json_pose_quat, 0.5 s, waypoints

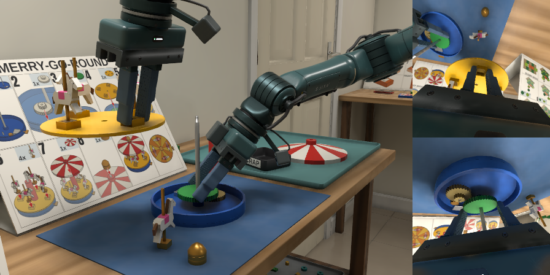R 502 31 41, 46 45 -77, -69 72 1, 68. L 479 201 198, 25 -1 -97, 2 100 0, 22. Base. Camera 56 610 293, 58 -79 -22, -81 -59 -1
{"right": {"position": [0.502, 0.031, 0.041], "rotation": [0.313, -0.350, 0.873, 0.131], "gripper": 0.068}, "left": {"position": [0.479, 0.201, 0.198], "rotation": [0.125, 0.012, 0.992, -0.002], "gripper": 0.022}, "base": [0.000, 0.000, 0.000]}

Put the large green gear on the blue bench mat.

{"right": {"position": [0.499, 0.021, 0.210], "gripper": 0.058}, "left": {"position": [0.479, 0.201, 0.199], "rotation": [0.126, 0.012, 0.992, -0.002], "gripper": 0.000}}
